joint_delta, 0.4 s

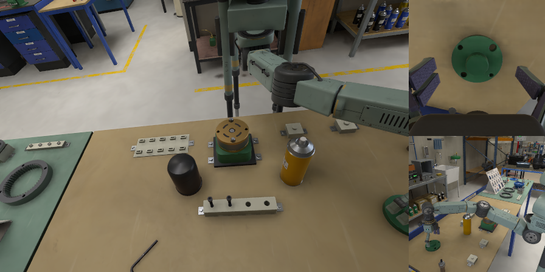R joints -13 107 -95 50 -74 97 31, 745 415 59, 0 -1 -100, -53 84 0, 120. Torso joints 553. Base. Camera 1030 45 600, -61 -26 -75, -22 96 -15

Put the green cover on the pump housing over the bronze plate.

R508484494521492476509500 B500500500
